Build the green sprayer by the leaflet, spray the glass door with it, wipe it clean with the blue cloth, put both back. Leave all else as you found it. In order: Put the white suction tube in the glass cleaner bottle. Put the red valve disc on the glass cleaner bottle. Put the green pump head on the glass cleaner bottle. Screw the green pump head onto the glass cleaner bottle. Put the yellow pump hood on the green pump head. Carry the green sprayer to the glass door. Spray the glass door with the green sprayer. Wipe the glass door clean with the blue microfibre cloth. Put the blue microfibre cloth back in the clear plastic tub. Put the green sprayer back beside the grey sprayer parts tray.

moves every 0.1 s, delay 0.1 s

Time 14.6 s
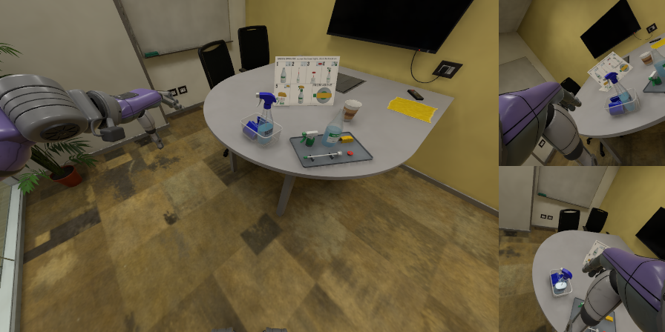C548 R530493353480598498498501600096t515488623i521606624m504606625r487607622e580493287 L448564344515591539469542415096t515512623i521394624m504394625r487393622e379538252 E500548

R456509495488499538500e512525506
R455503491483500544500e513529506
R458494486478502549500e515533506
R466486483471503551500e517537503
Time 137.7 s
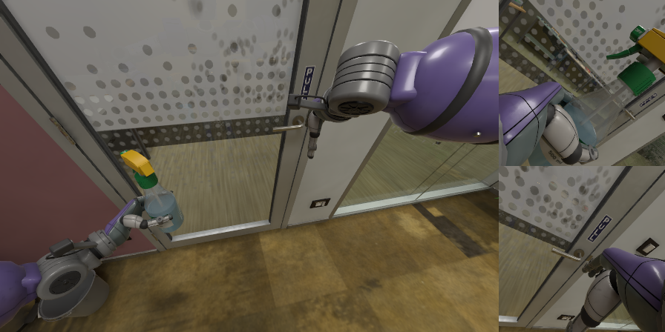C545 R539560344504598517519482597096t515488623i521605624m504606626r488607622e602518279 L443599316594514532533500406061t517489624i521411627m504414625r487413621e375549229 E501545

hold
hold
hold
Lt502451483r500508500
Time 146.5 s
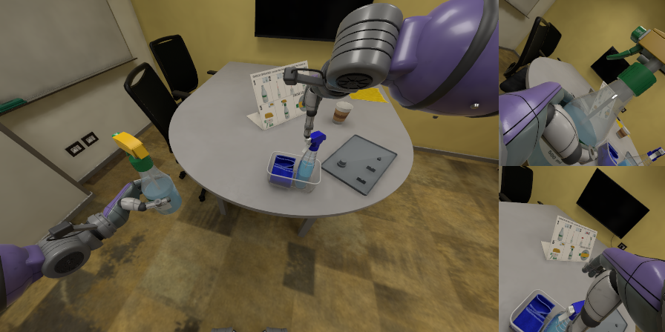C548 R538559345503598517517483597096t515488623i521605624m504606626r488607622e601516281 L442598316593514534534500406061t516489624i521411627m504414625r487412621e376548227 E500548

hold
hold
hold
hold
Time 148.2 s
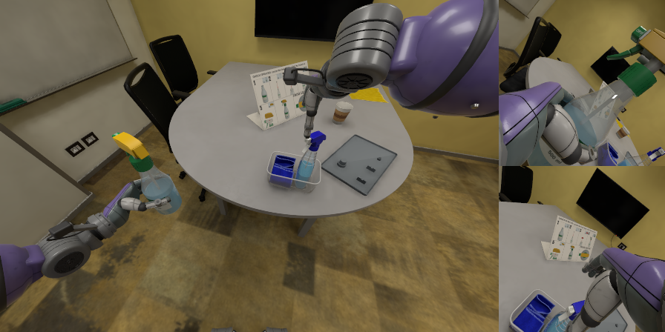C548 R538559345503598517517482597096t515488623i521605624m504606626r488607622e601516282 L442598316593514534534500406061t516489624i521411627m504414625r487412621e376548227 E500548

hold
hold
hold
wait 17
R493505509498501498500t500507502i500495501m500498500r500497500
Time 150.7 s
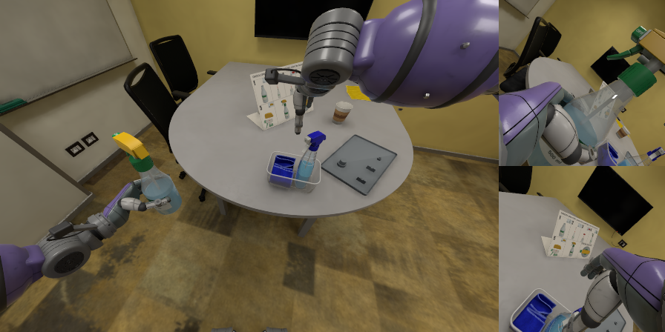C548 R532563352509599511520488597081t515500625i521594626m504598625r488598622e591517290 L442598316593514534534500406061t516489624i521411627m504414625r487412621e375548227 E500548

R469531540490507489500i500501500m500501500r500497500e428510529
R479541530492505492500t500507500i500496500m500499500e444519519
R492550519496503496500t500501500i500499500m500498500e468526510
R505554508499501498500t500504500i500498500m500498500r500499500
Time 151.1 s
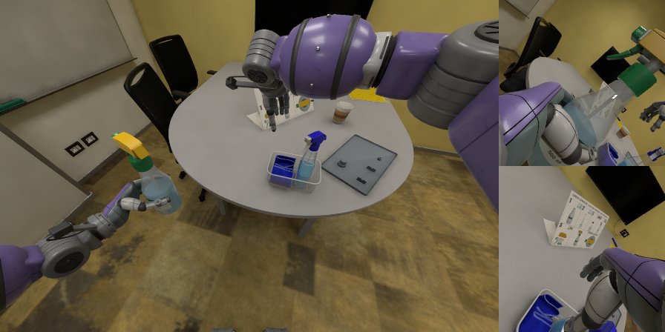C548 R521577367523597493528500596074t515504624i521592626m504594625r488592622e564521302 L442598316593514534534500406061t516489624i521411627m504414625r487412621e376548227 E500548

R511554500t500497500m500498500
R512545497
R509532497
R505518498
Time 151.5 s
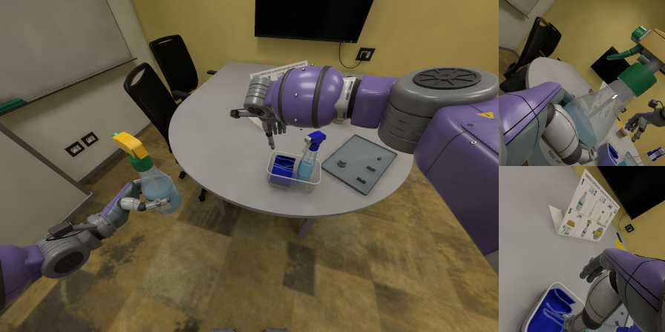C548 R524597369525596492529501596071t515505624i521590626m504591625r488591622e562532303 L442597316593514534534500406061t516489624i521411627m504414625r487412621e375547227 E500548

hold
hold
hold
R503511499
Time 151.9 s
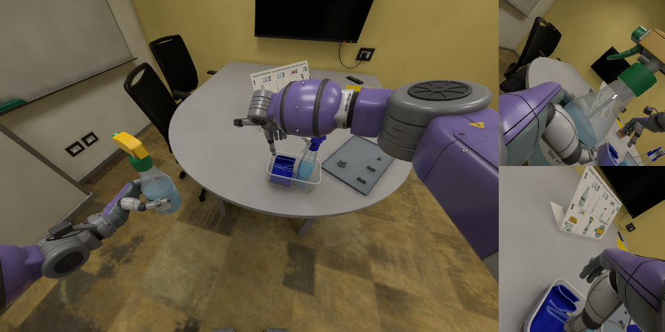C548 R525602368525597492529500596072t515504624i521590626m504591625r488591622e563535302 L442597316593514534534500406061t516489624i521411627m504414625r487412621e375547227 E500548

R507523498e502508499
R510534497
R510534498
R509534497
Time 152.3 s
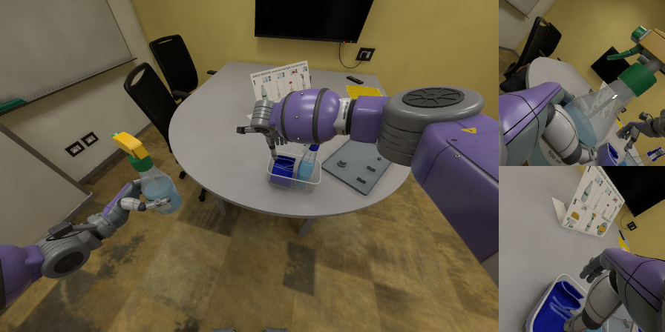C548 R527610368525597492529500596072t515504624i521590626m504591625r488591622e564538302 L442597316593514534534500406061t516489624i521411627m504414625r487412621e375547227 E500548

R508530498
R508528498
R507528498501499500500
R507528497e498513497
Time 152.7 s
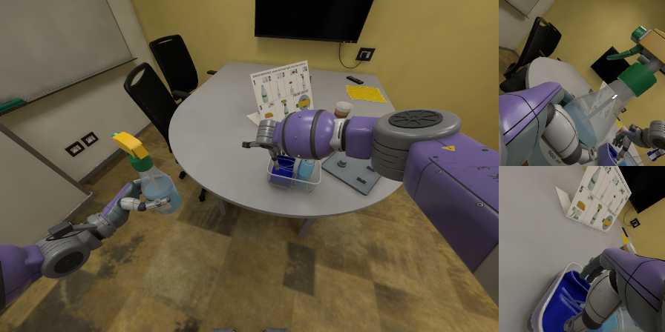C548 R531623367525596492529500596072t515504624i521590626m504591625r488591622e564546301 L442597316593514534534500406061t516489624i521411627m504414625r487412621e375547227 E500548

R507529497e497513497
R506526498
R506524498
R504513499
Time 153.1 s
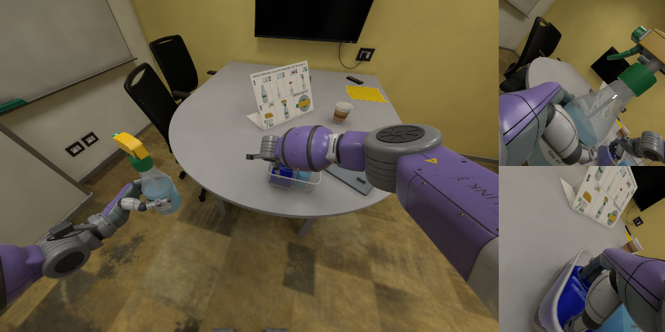C548 R533635366525597493528500596072t515504624i521590626m504591625r488591622e563552300 L442598316593514534534500406061t516489624i521411627m504414625r487412621e376548227 E500548

hold
hold
Ri500501500 Lt502451484
Rt500505500i500496500m500495500r500495500
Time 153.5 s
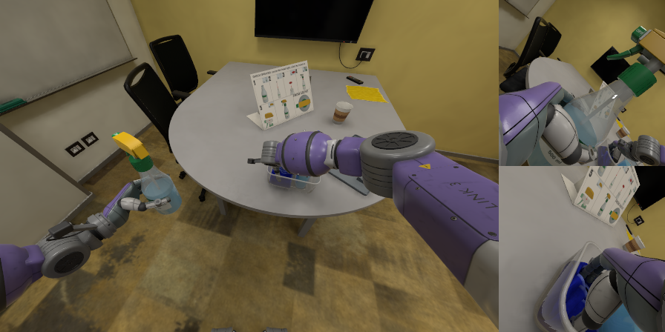C548 R534638366525597493528500596071t515504624i521590626m504590626r488591622e563554299 L442597316593514534534500406061t516489624i521411627m504414625r487412621e375548227 E500548

hold
Rm500495500r500495500
Rt500504500i500496500m500495500r500495500
Rt500504500i500496500m500495500r500495500
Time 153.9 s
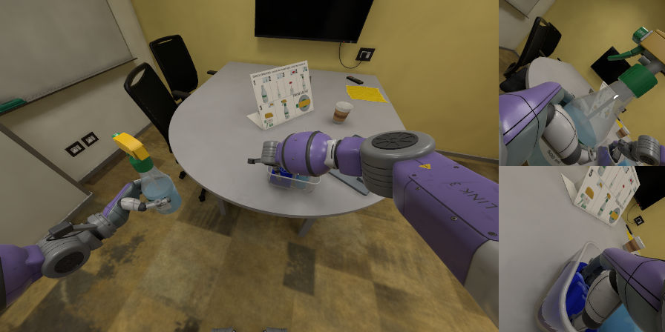C548 R534638366525597493528500596063t515508624i521586626m504586626r488586622e563554299 L442597316593514534534500406061t514489624i521411627m504414625r487412621e375548227 E500548

Rt500504500i500496500m500495500r500495500
Rt500504500i500496500m500495500r500495500
Rt500504500i500495500m500495500r500495500
Rt500504500i500495500m500495500r500495500
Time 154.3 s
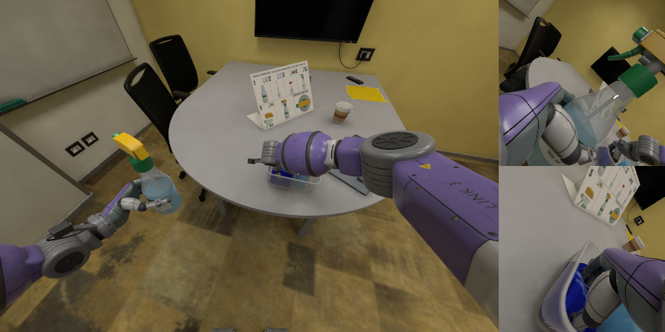C548 R534638366525597493528500596054t515512624i521582626m504580626r488580622e563554299 L442597316593514534534500406061t514489624i521411627m504414625r487412621e375548227 E500548

Rt500504500i500495500m500494500r500495500
Rt500504500i500494500m500494500r500495500
Rt500504500i500494500m500494500r500495500 Lt505451484
Rt500504500i500494500m500494500r500495500
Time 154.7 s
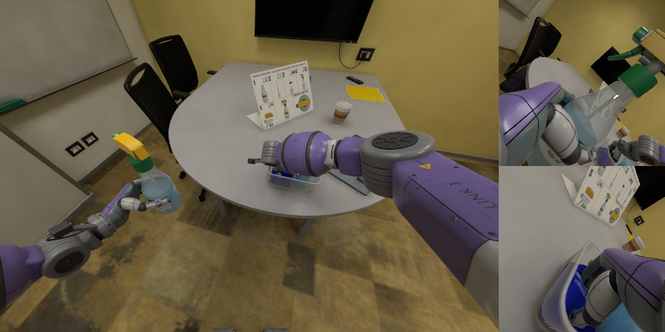C548 R534638366525597493528500596043t515517624i521575626m504573626r488573622e563554299 L442597316593514534534500406061t514489624i521411627m504414625r487412621e375548227 E500548

Rt500505500i500494500m500494500r500495500
Rt500505500i500493500m500494500r500495500
Rt500505500i500493500m500494500r500495500
Rt500505500i500493500m500494500r500495500
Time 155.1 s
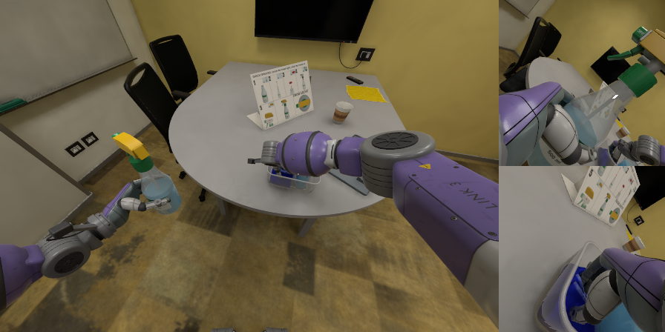C548 R534638366525597493528500596030t515522625i521568626m504566626r488567622e563554299 L442597316593514534534500406061t515489624i521411627m504414625r487412621e375548227 E500548

Rt500505500i500493500m500494500r500495500
Rt500505500i500493499m500494499r500495500
Rt500506500i500492499m500493499r500495500
Rt500506500i500493500m500494500r500495500
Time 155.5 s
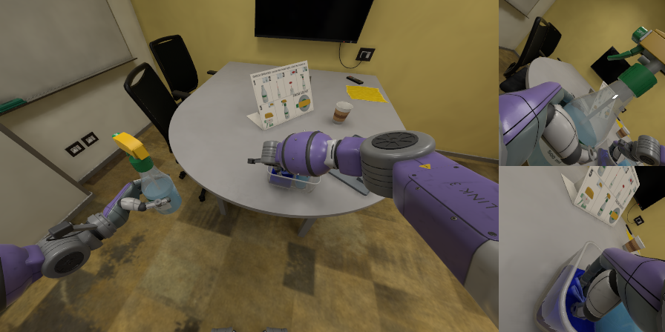C548 R534638366525597493528500596017t515528625i521559626m504559626r488561622e563554299 L442597316593514534534500406061t515489624i521411627m504414625r487412621e375548227 E500548

Rt500506500m500495500r500495500
Rt500507499i500493499m500494499r500495500
Rt500508499i500492498m500493499r500495500
Rt500504499m500493499r500495500
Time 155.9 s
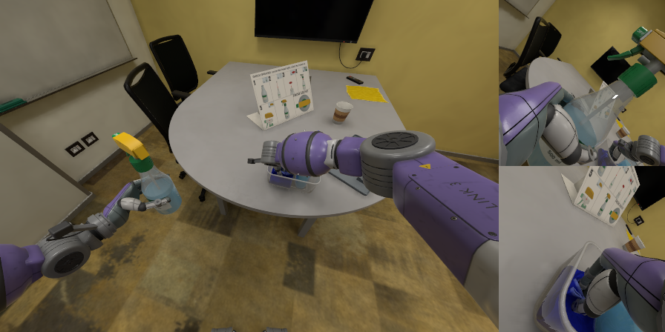C548 R534638366525597493528500596008t515531625i521554626m504554626r488554622e563554299 L442597316593514534534500406061t515489624i521411627m504414625r487412621e375548227 E500548

Rt502521493i498488495m500493496r500494500
Rt505539483i497478490m501488493
Rt507551471i496471484m502485490
hold
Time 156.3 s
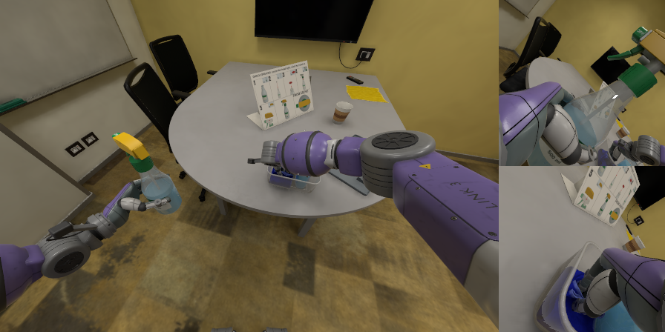C548 R534638366525597493528500596004t514532625i521551626m503551626r488548622e563554299 L442597316593514534534500406061t515489624i521411627m504414625r487412621e375548227 E500548

Rm502484491
hold
Rt507549471i496470483m503483490
hold
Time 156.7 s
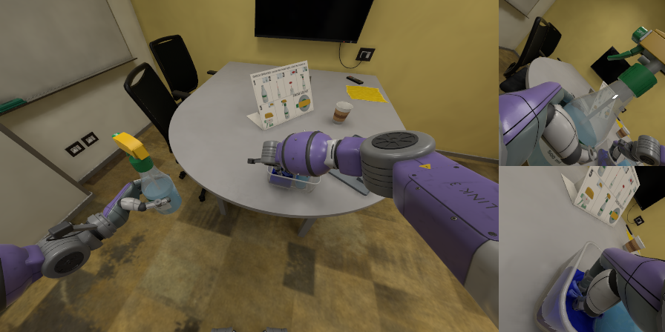C548 R534638366525597493528500596003t515533625i521551626m503552627r488547622e563554299 L442597316593514534534500406061t515489624i521411627m504414625r487412621e375548227 E500548

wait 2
R499496500
R497488501
R496480502
R494476502 Lt506451483i499522499
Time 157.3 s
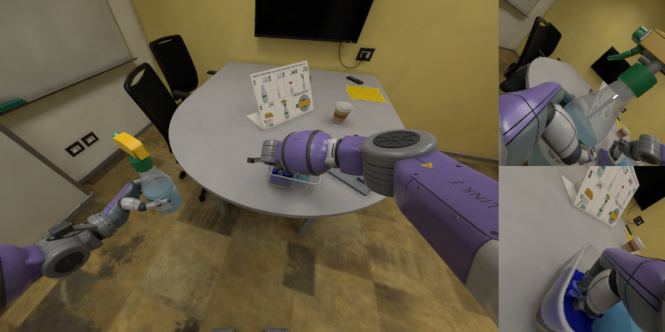C548 R534636366525597493528500596003t514533625i521551626m503552627r488547622e563553299 L442597316593514534534500406061t515489624i521411627m504414625r487412621e375548227 E500548

R492471502e501482504
R490463503e500477505
R488454504e500474505
R487449504e499473505
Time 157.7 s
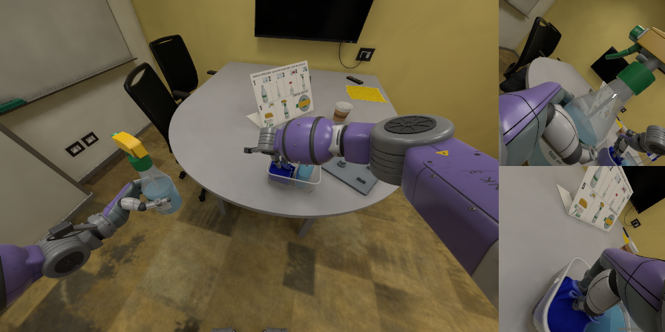C548 R531624367525597493528499596003t514533625i521551626m503552627r488547622e564546301 L442598316593514534534500406061t517489624i520412626m504414625r487413621e375548227 E500548

R487447504e498472504
R486446504e496472503
R486446504e494473502 Lt503451483i500520500
R486446503e492473502
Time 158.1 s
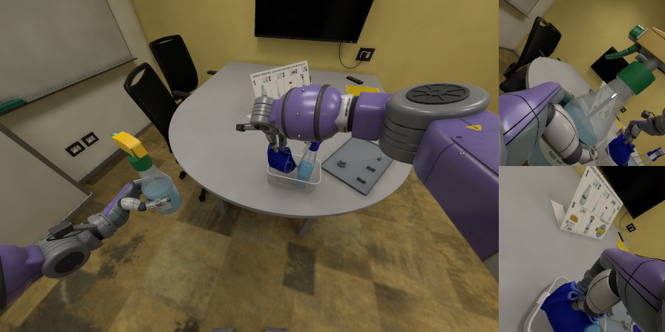C548 R526603369525597493528499596003t514533625i521551626m503552627r488547622e564535302 L442597316593514534534500406061t517489624i520412626m504414625r487413621e375548227 E500548

R487446502e492473501
R488445499e492473500
R491450494503499501500e503476497
R495456489508497502500e516478494
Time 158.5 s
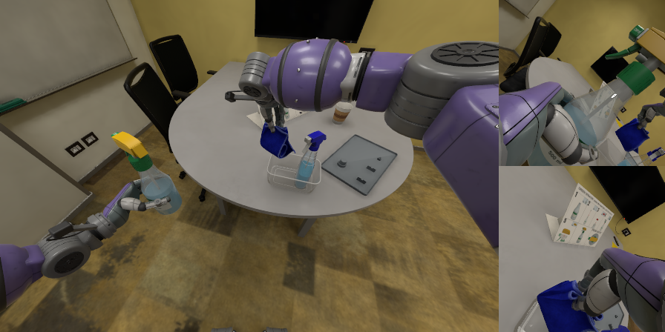C548 R520581369525597493528500596003t515533625i521551626m503552627r488547622e561524303 L442598316593514534534500406061t517489624i520412627m504414625r487413621e376548227 E500548

R501467484513495503500e528481491 Lt502451484i501521500
R503468480516493503500
R504470477517492504500
R505471476516493504500
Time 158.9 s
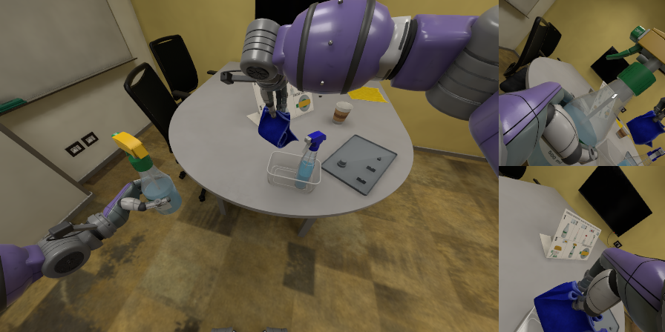C548 R519565364521597511522484596003t515534625i521551626m503552627r488547622e571515299 L442597316593514534534500406061t516489624i520412627m504414625r487413621e375548227 E500548

R505472475516493504500
R505473475517493503500
R505473475517493503500e527492484
R505473476516493503500e525493484
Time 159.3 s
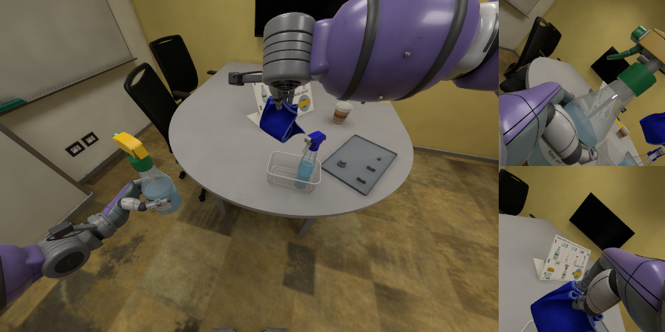C548 R521553355514592536513462592003t515534625i521551626m503552627r488547622e584512293 L442598316593514534534500406061t516489624i520412627m504414625r487412621e376548227 E500548

R505477479514494503500e521494485
R504483484511495503500t507548472
R502489490507497502500
hold
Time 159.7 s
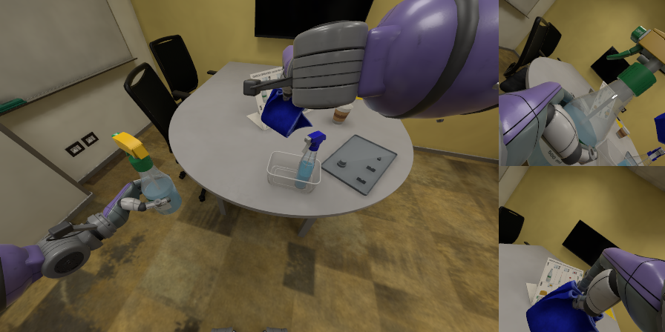C548 R522543347506583555508444583002t515535625i521552626m503552627r488547622e592509287 L442597316593514534534500406061t516489624i520412627m504414625r487412621e375548227 E500548

R500499499
hold
hold
hold
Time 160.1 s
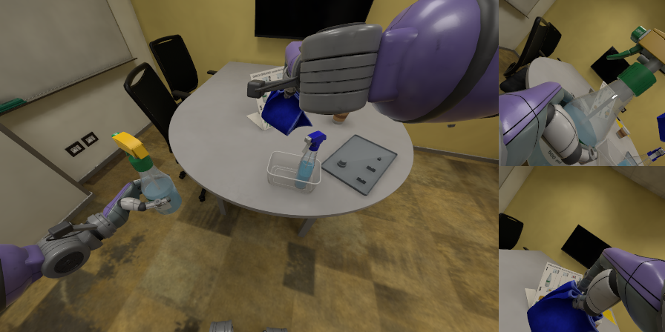C548 R522541346505582557507442581002t515535625i521552626m503552627r488547622e593509286 L442597316593514534534500406061t516489624i520412627m504414625r487412621e375547227 E500548

B499500501
B496498506
B491494515
B485490526
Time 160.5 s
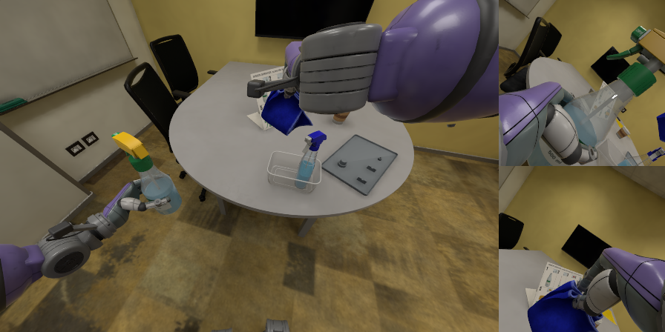C548 R522542346505582557507443582002t515535625i521552626m503552627r488547622e593509286 L442597315593514534534500406061t516489624i520412627m504414625r487412621e376547227 E500548

B479486537
B472482547
B467479555
B463476563
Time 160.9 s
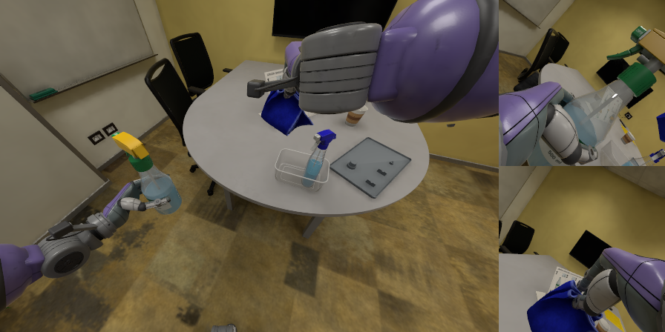C548 R522542346505582557507443582002t516535625i521552626m503552627r488547622e594509286 L442598315593514534534500406061t516489624i520412627m504414625r487412621e376547227 E500548

B460472571
B457470577
B455469579
B453467583
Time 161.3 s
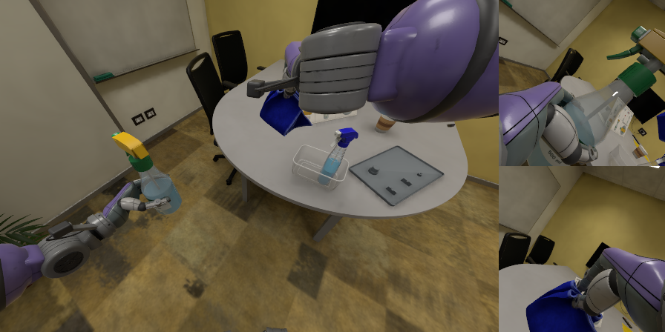C548 R522541346505582557507443582002t516535625i522552626m503552627r488547622e593509286 L442597316593514534534500406061t516489624i520412627m504414625r487412621e376547228 E500548

Lt502451484 B451466585
B452466585
B453467583
B455468580
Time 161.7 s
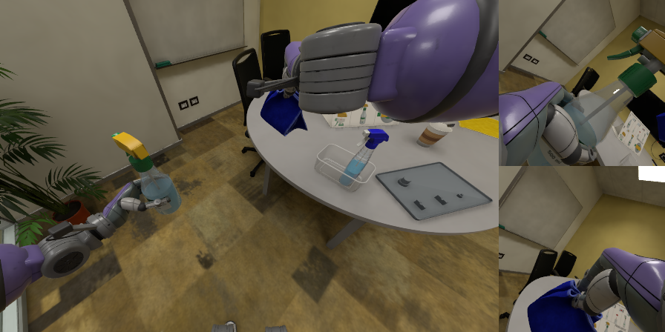C548 R522541346505582557507443582002t517535625i522552626m503552627r488547622e593509287 L442597316593514534534500406061t515489624i520412627m504414625r487412621e376547228 E500548

B456470576
B459471573
B463475564
B468479556
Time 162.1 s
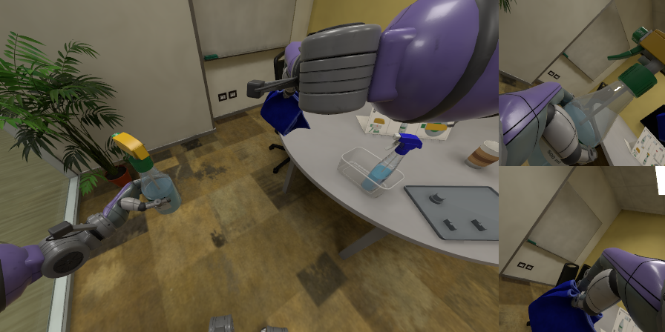C548 R522541346505582557507442581001t517535625i522553626m503551626r488547622e593509287 L442597316593514534534500406061t515489624i520412627m504414625r487412621e376547228 E500548

B472482548
B478485539
B484490528
B490494517
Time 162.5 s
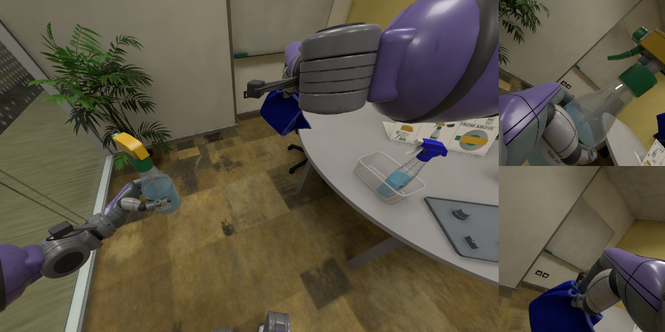C548 R522541346505582557507442581001t518536625i522553626m503551626r488547622e593509287 L442597316593514534534500406061t515489624i520412627m504414625r487412621e375548228 E500548

B495498508
B496501507
B491505515
B483507526
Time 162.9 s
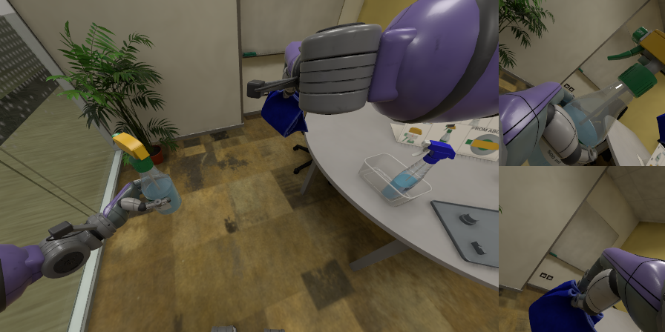C548 R522542346505582557507443582001t518536625i522553626m503551626r488547622e593509286 L442597316593514534534500406061t515489624i520412627m504414625r487412621e375548227 E500548

B475509537
B469511547
Lt504451484r500509500 B463514556
B458515563
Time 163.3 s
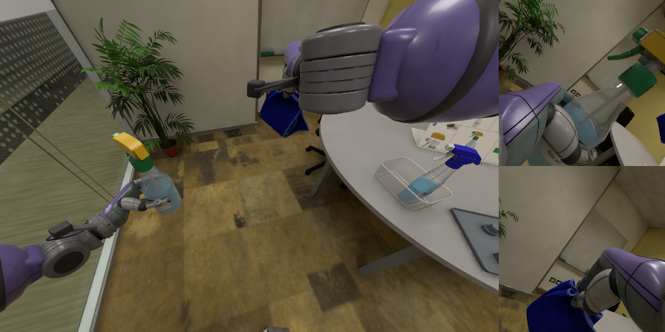C548 R522542346505582557507443582001t518536625i522553626m503550626r488547622e593509286 L442597315593514534534500406061t515489624i520412627m504414625r487412621e375547227 E500548

B453516571
B450517576
B448518579
B445519584
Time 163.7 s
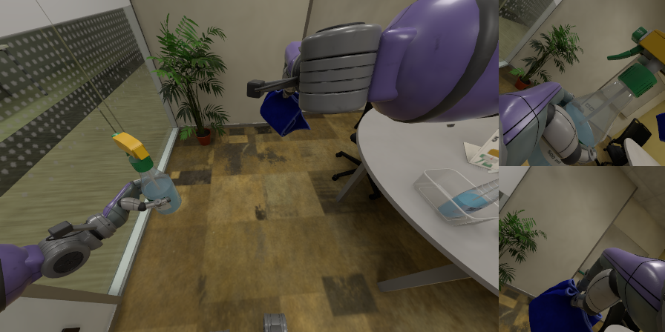C548 R522541346505582557507442581001t518536625i522553626m503550626r488547622e594509286 L442597316593514534534500406061t515489624i520412627m504414625r487412621e376547228 E500548

B445519584
B445519584
B446518583
B447518581
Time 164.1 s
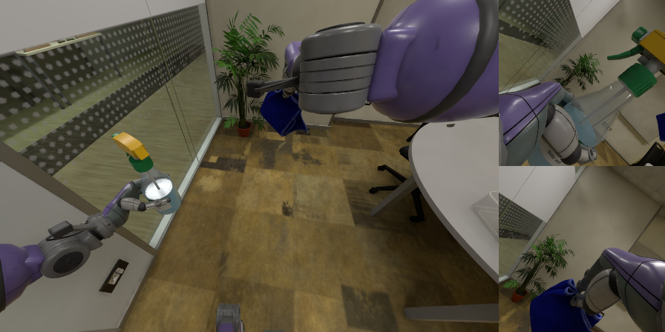C548 R522541346505582557507443582000t519536625i522553626m503549626r488547622e594509286 L442597316593514534534500406061t515489624i520412627m504414625r487412621e376547228 E500548

B450517576
B453517572
Rm502486492 B458515565
B463513557
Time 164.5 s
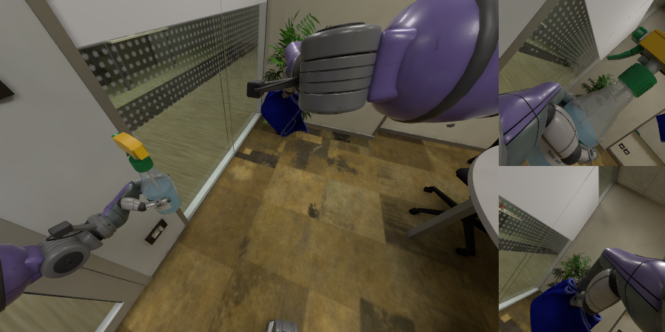C548 R522541346505582557507442581000t519536625i522553627m503549625r488547622e594509286 L442597316593514534534500406061t515489624i520412627m504414625r487412621e376547228 E500548

Lt505451484 B469511548
B475510539
B482508527
Rt502546472 B489505517
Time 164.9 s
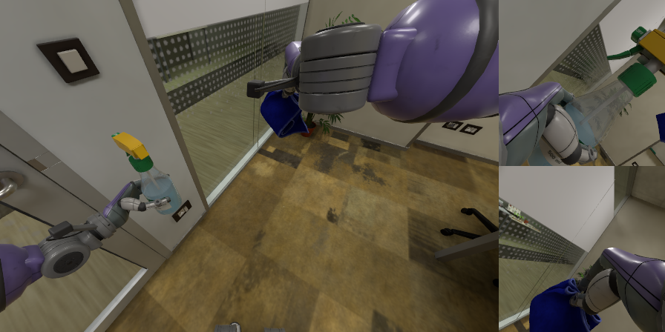C548 R522541346505582557507442581000t520536625i522553627m505548625r488547622e593509287 L442597316593514534534500406061t515489624i520412627m504414625r487412621e376548228 E500548

B496502508
B499502505
B499505507
B498509513
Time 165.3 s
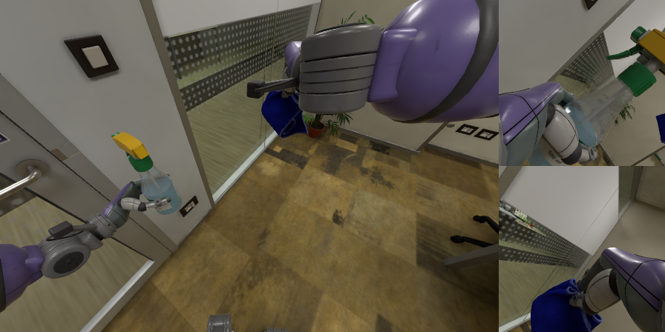C548 R522542346505582557507442581000t520536625i522553627m505548625r488547622e593509286 L442597316593514534534500406061t516489624i520412627m504414625r487412621e375548227 E500548

B497513519
B496517525
B495520529
B494524535
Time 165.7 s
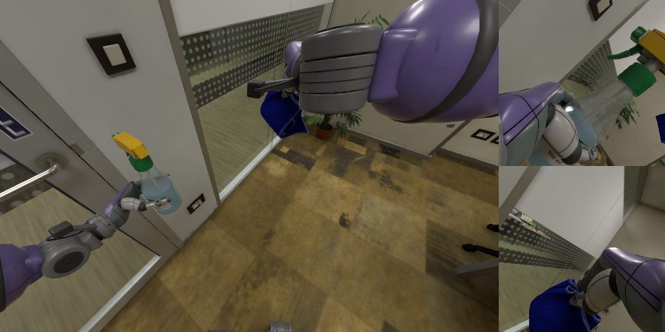C548 R522542346505582557507442581000t520536625i522554627m505548625r488547622e593509286 L442597316593514534534500406061t516489624i520412627m504414625r487412621e375548227 E500548

B493527540
B492529543
B492531547
B491533550
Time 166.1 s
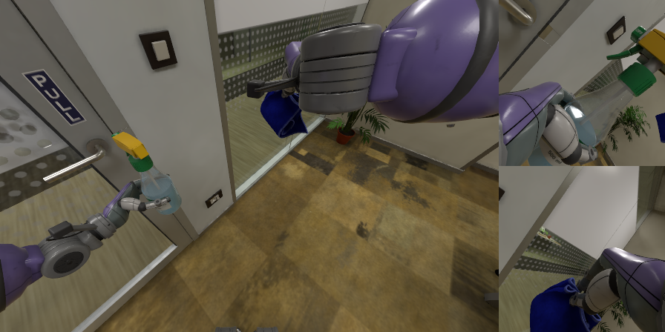C548 R522542346505582557507443582000t521536625i522554627m505548625r488547622e593509286 L442597316593514534534500406061t516489624i520412627m504414625r487412621e376547227 E500548

B491535553
B490538556
B490539558
B489540560
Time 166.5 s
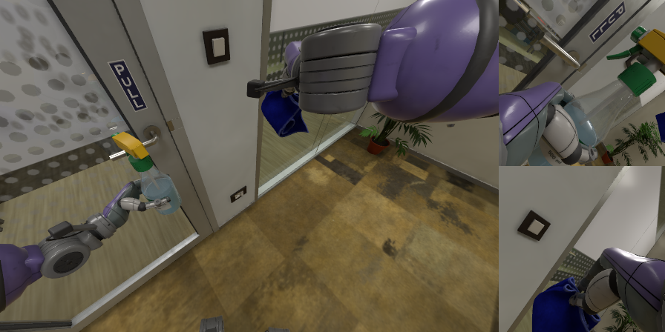C548 R522542346505582557507443582000t521537624i522554627m505548625r488547622e593509286 L442597316593514534534500406061t516489624i520412627m504414625r487412621e375547227 E500548

B489540560
B489541560
B489541561
B490540560
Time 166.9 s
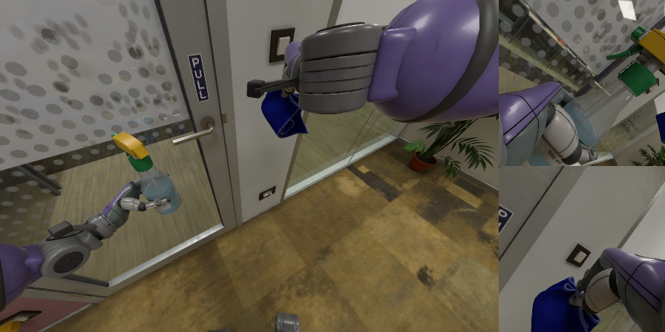C548 R522542346505582557507443582000t522537624i522554627m505548625r488547622e593509286 L441597316593514534534500406061t516489624i520412627m504414625r487412621e375547227 E500548

B489540560
B490539558
B490537555
B491535553
